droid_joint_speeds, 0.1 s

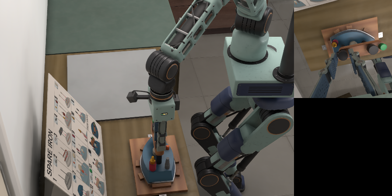R joints -60 35 -11 86 7 60 38, 368 437 945, 0 0 -100, 16 -99 0, 33. Torso joints 321. Base. Camera 420 1418 1988, -1 -75 -66, -100 1 1

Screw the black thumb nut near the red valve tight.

[0.32, -0.02, 0.45, 0.00, -0.29, -0.02, -1.73, 0.76, 0.001, 0.000, 0.000, 0.00]
